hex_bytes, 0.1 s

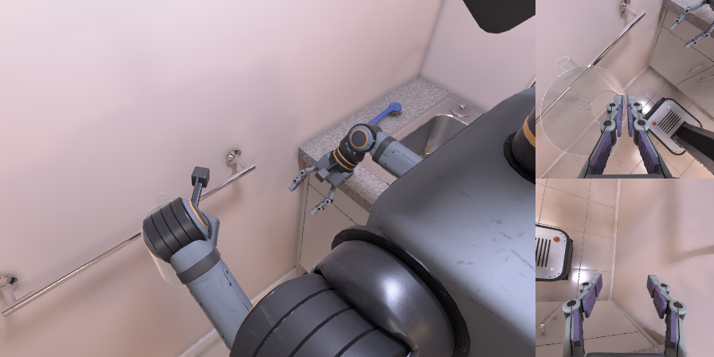R 91 774 619, -56 82 -10, -63 -34 70, 70. L -123 595 396, -2 84 54, 99 8 -10, 5. Camera 826, -1 75 66, 100 1 0

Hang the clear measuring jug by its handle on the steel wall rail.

80080080080080080056D87D76282086381374BFF5
